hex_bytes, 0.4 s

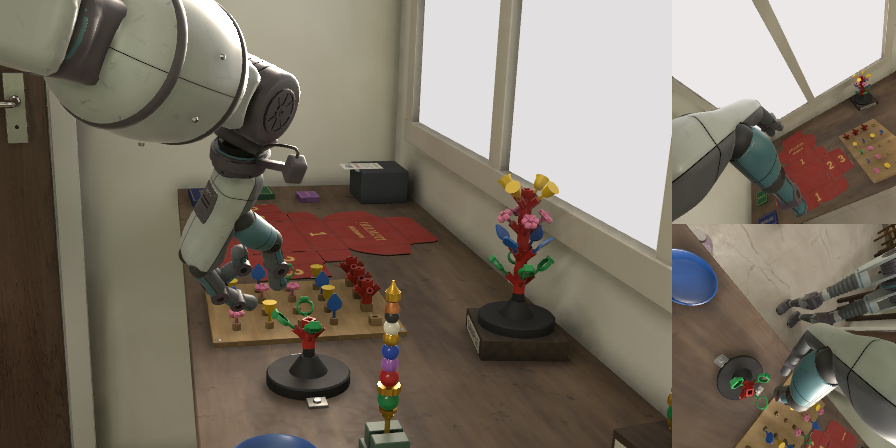R -84 352 952, 42 77 49, -82 55 -15, 8, tips 21 38 153, 23 79 155, 9 53 90. L -213 -75 1423, 0 100 0, -97 0 -24, 119, tips 22 14 152, 30 -130 154, 6 -130 154. Camera 463, 1 27 96, 100 -2 0

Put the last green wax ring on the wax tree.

5DB7799335966A15FDEE380080080080080080080180C8217FF800800800800800000800800800800800800800800800
